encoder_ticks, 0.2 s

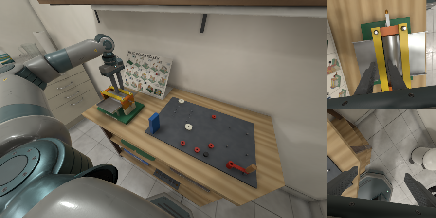R joints 72 80 -49 127 -78 110 -88, 405 -444 185, 0 0 -100, -69 -72 0, 128. L joints 95 79 -84 100 -88 101 -69, 503 571 149, 0 1 -100, -100 0 0, 32. Torso joints 616. Base. Head 29 44. Camera 125 40 545, 63 35 -70, 49 -87 0
2864,2960,1493,3495,1162,3301,1046,128,3126,2952,1098,3182,1051,3196,1259,32,616,0,0,2048,2378,2550

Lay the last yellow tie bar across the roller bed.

2864,2960,1493,3495,1162,3301,1046,128,3126,2951,1097,3183,1049,3198,1261,32,616,0,0,2048,2377,2550
